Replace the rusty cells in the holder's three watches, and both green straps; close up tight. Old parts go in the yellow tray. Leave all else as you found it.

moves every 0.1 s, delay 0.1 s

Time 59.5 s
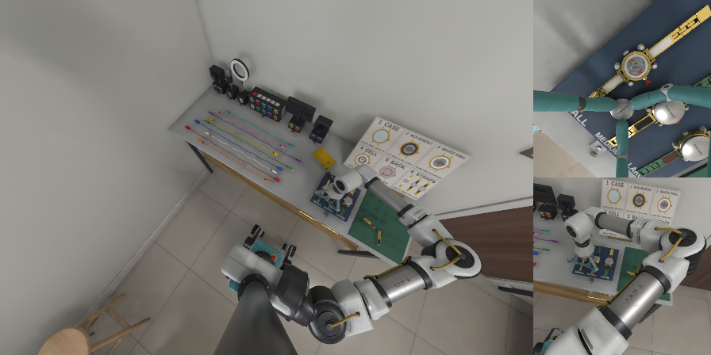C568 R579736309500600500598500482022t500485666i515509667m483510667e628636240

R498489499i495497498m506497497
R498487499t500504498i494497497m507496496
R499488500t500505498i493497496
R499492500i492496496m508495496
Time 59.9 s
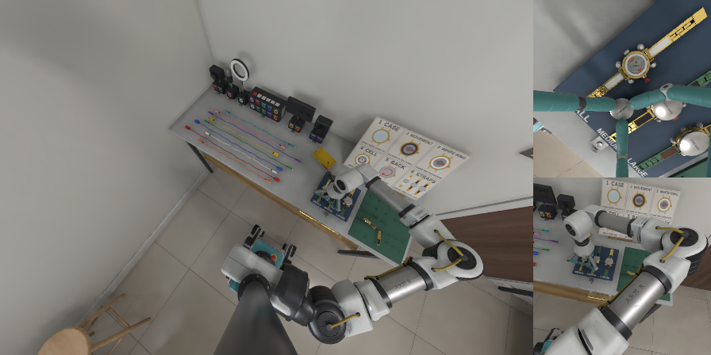C568 R579733309501600500598500482022t500485666i515508667m483510667e628635239

hold
hold
hold
R499495504500482500500
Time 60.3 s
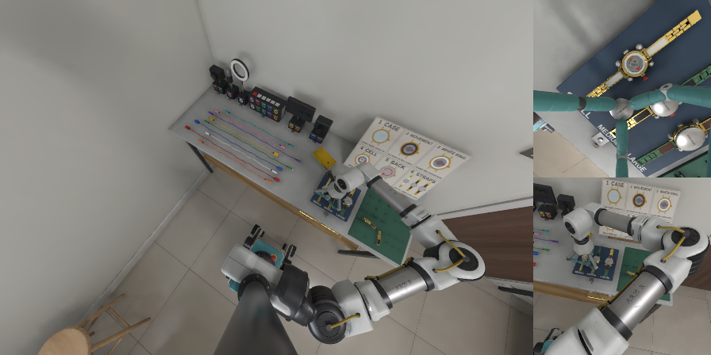C568 R579731309500600500598500482022t500485667i515508667m483509667e628635239

R498492509500463500500e499499503
R497491517500449500500e496499510
R497493523500444500500t500506497m509495495e493502517
R496497527500443500500i491496495m510495494e492505520
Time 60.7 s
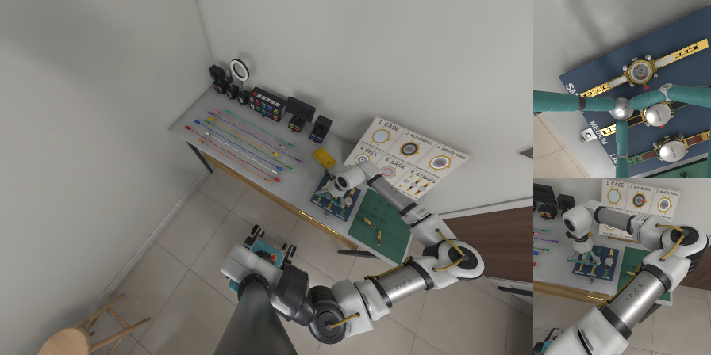C568 R579729313500600500598500522022t500485667i515508667m483509667e626634242

R496500526500443500500t500508496i490495494m511494494e492507520
R497505521500447500500i489495494e494509516
R497508515500453500500e495510513
R498510508501468500500m512493493
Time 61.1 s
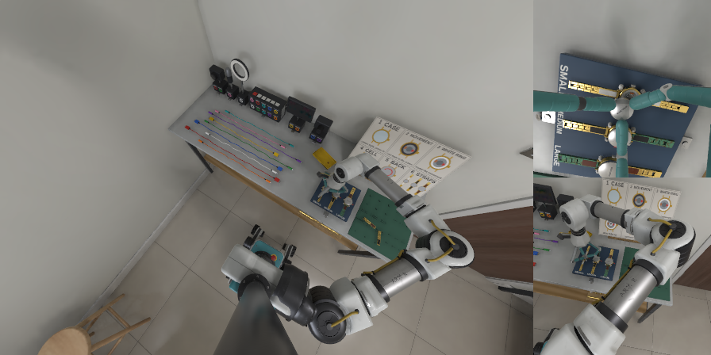C568 R578731321500600500560500580021t500485667i515508667m483510666e624636248

R499509503
R499507500
R499504500
hold
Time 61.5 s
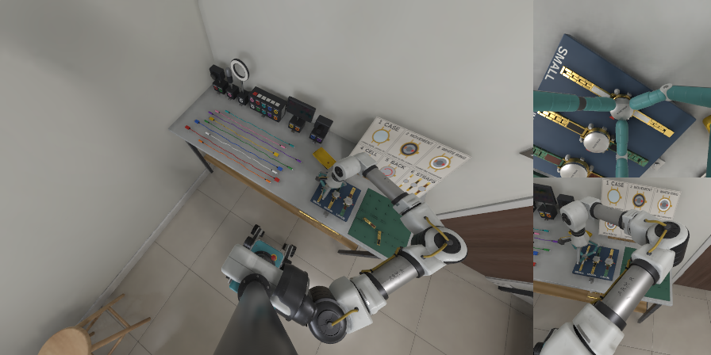C568 R578734322499600500548500588021t500485666i514509667m483510666e624638249

hold
R499500500500525500500t500509496i487492493m513492492
R500501499500550500500t500510495i486492492m515492491
R500501499500569500500m515491491e499497501
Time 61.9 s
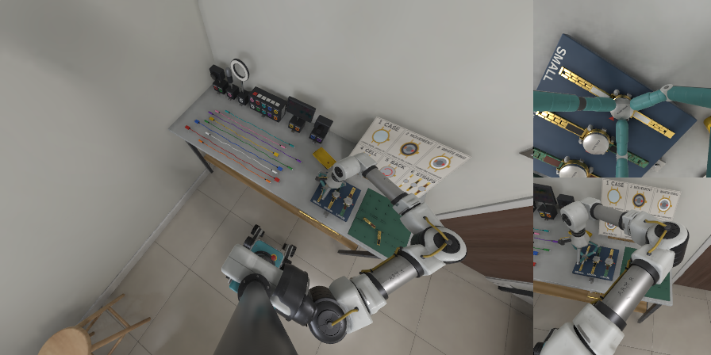C568 R578734323499600501566500575021t500485666i514509667m483510666e624638249

R500501499500575500500
R500500499499577500500
R499500499499578500500e499496501
R499500499499578500500
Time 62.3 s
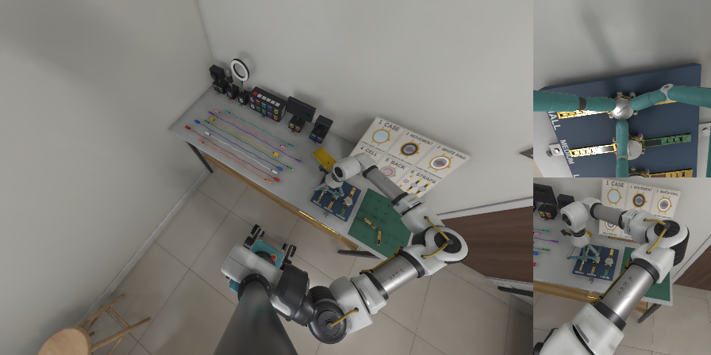C568 R578734323499600500600501499021t500485666i515509667m483510666e623637249

R499500499500578500500
R499500498500578500500e499495500
R499500498500578500500
R498500499500578500500
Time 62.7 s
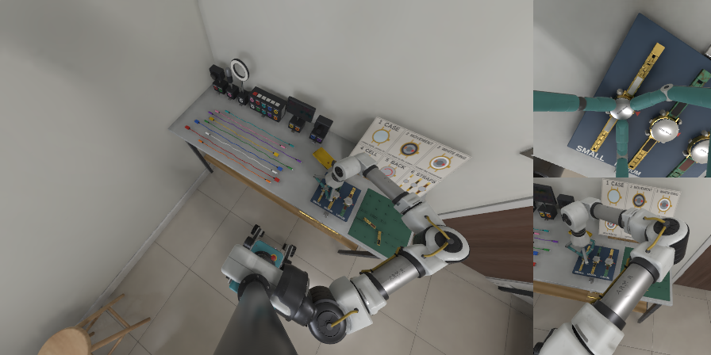C568 R579734323500600501562501421021t500485666i515509667m483510666e623634249

R498500499500578500500e498495502
R498500499500578500500
R498500499499578501500
R498500499500577501500e498493501
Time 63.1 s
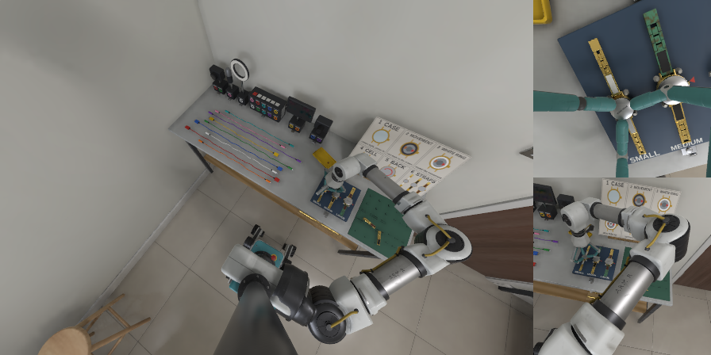C568 R579734322500600501477501403021t500485666i515509667m484510666e622632250

R498500500500577501500
R498500500500577500500
R498500500499578500500
R498500500500577501500e497493502
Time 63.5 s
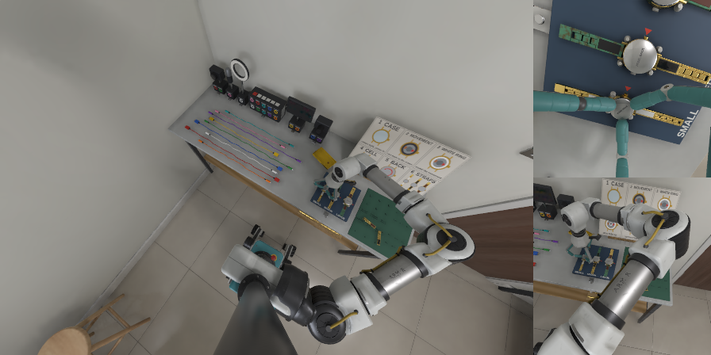C568 R579734322500600501415500447021t500485666i515509667m483510666e621630250

R498500500500573501500t500507497i489493494m512493493
R498500500500552500500t500502499i496498498m504498498
R499500501500529500500t500499500i500500501m499500500
Rt500499500i501501500m499501500
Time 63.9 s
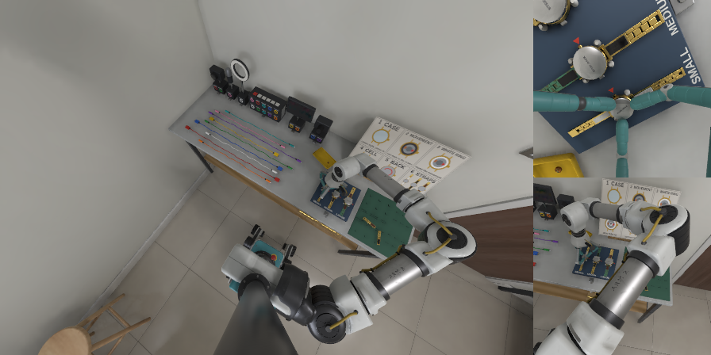C568 R579734323500600500402500519022t500485666i515509667m484510666e620627251

R499500500t500498500i502502500m498501500
R499500500t500497500i502502500m497502500
Rt500496500i502502500m498501500
Rm501500500
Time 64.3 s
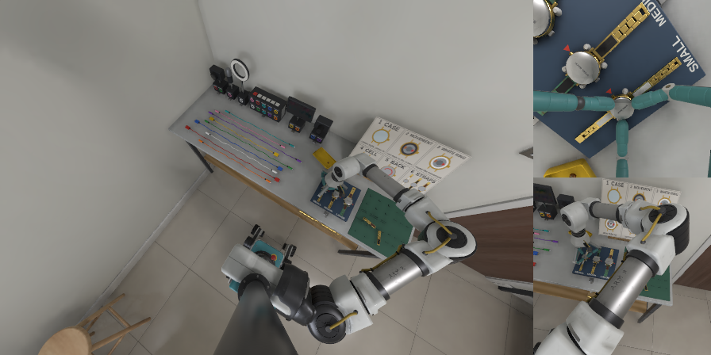C568 R579734323500600500403500524027t500482666i517510667m481511666e620627251

R499499500500496500500m501499500
R499499500500475500500t500499501
R499499499500451500500t500499501i501500501m499500501
R499499499500433500500t500499501e504509497
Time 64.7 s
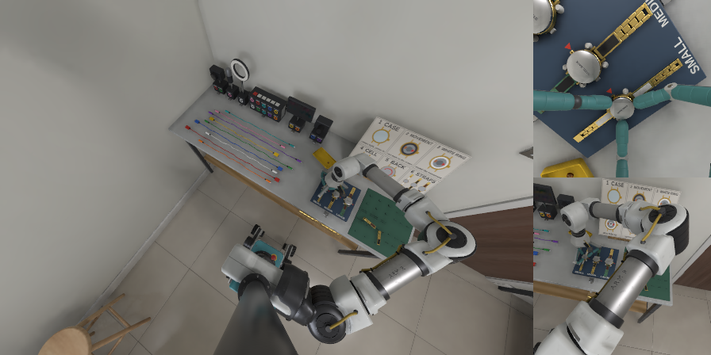C568 R579734323500600500400500501029t500479667i518511667m482510667e621629251

R499498499500426500500
R499498500500424499500t500499500
R498499500500423499500
R498499500500423499500e503508498
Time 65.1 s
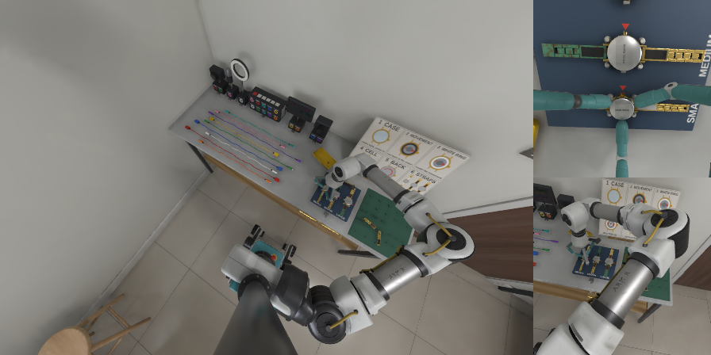C568 R579734322500600500426500432031t500478667i519511668m481511667e622631250

R498499499500423500500
R499499499500423500500
R499499499500423500500e502508499
R499499500500423500500
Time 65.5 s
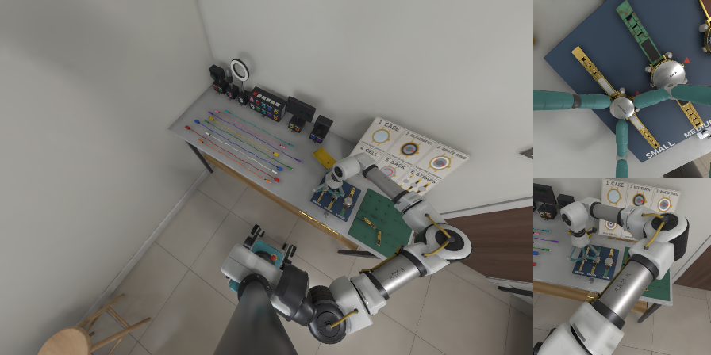C568 R578734322500600500506500400031t500478667i519511668m481511667e623634250

R499498500501423500500
R499499500501423500500e502506498
R499499500501423500500
R499499500500423499500
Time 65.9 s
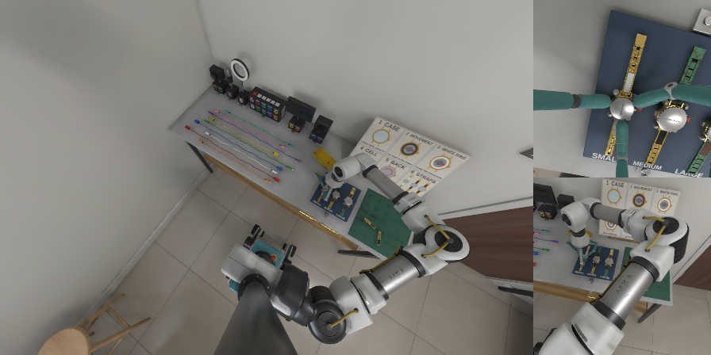C568 R578734322499600500581501442031t500478667i519511668m481511667e623635249

R498499499500423499500
R499499499500423499500e501507500
R499499499500423500500
R499499500500422500500
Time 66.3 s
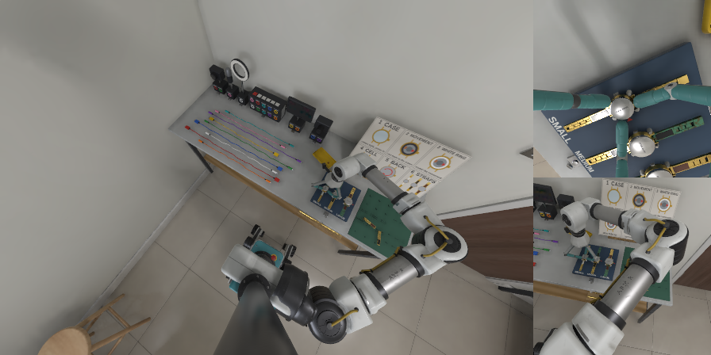C568 R578734322500600500596500526031t500478667i519511668m481511667e623637249

R499499500500426500500t500502500i498498500m502499500e501505499
R499499500500447500500t500505500i496497500m504498500
Ri496497499m504498500
R498499500500490500500t500501500i499500499m501500500
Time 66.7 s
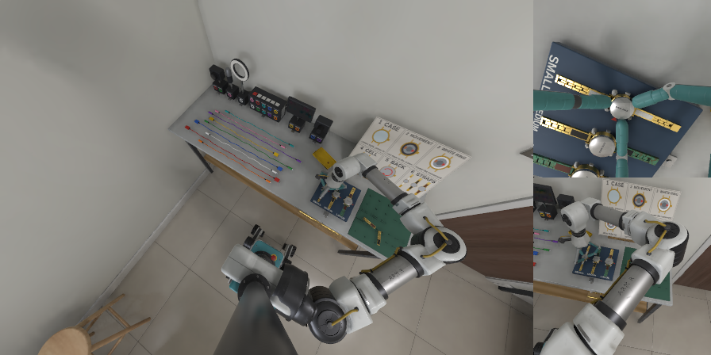C568 R579734322500600500550500587024t500482667i516510668m484509667e624638249

Rt500503498i495497497m504498498
hold
Rt500504498m505497498
R499499499
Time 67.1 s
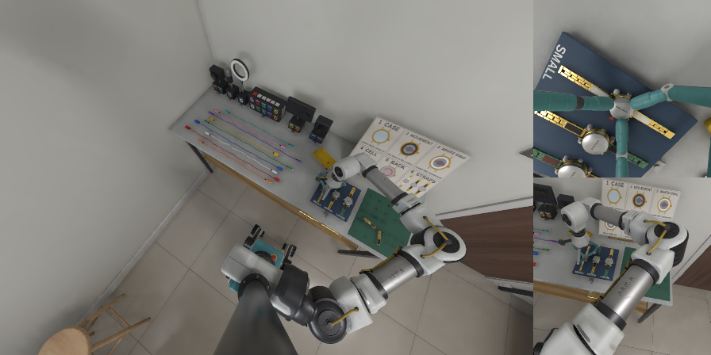C568 R579734322499600500548500588022t500484666i515509667m484509667e624638249

Rt500502500
Ri495497498
hold
Rt500502499
hold
R499499499500513499500
R499499499500537500500
R498499499500559500500
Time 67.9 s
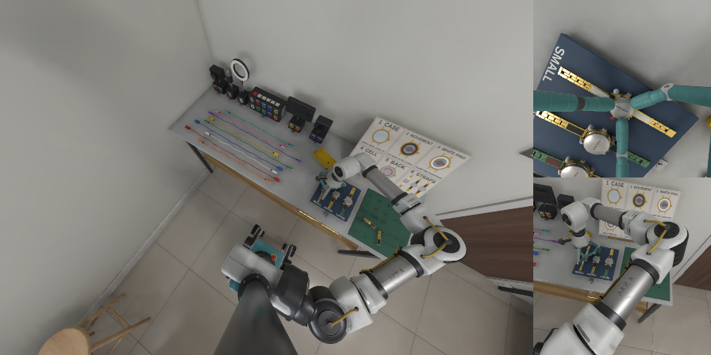C568 R579734322500600500560500580022t500484666i516509667m485509667e624638249

R498499499500571500500e499497501
R498499499500575500500
R498499500500577500500
R498499500500577500500e499496501
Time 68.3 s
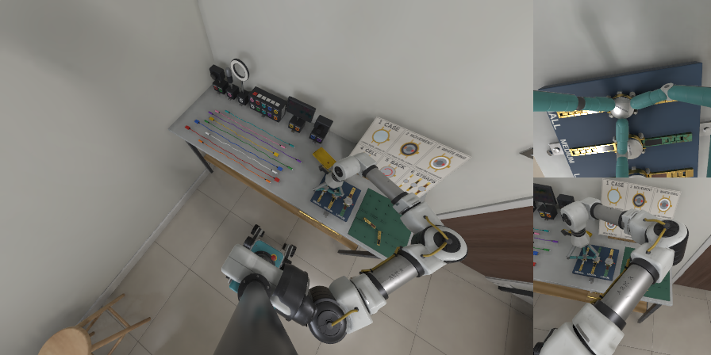C568 R579734322499600500600501498022t500484666i516509667m485509667e623637249

R498499500500578500500
R498499500500577499500
R499499500500577499500e499494500
R499499500500577500500
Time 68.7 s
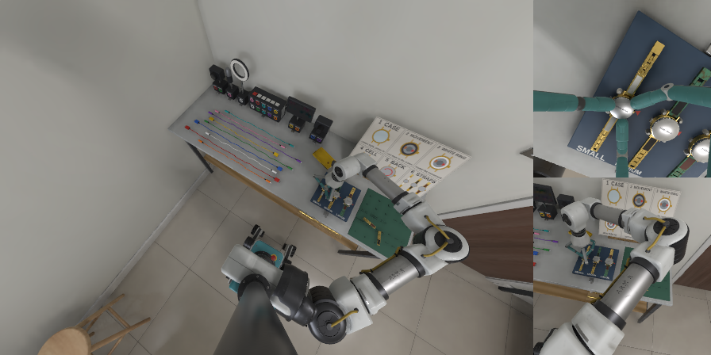C568 R578734322500600500561500421022t500484666i515509667m485509667e623635250

R499499500500577500500
R499499500500578500500e499494500
R499499500500578500500
R499499500500577500500
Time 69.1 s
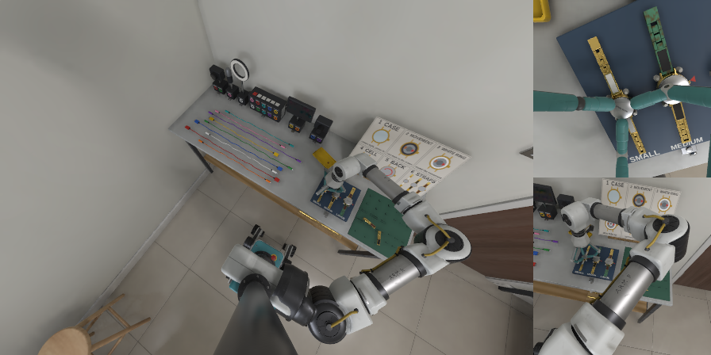C568 R578734322500600500488500401022t500484666i515509667m484509667e622633250

R499499500500577500500e498493501
R499499500500577500500
R499499500499577500500
R499499500500577500500
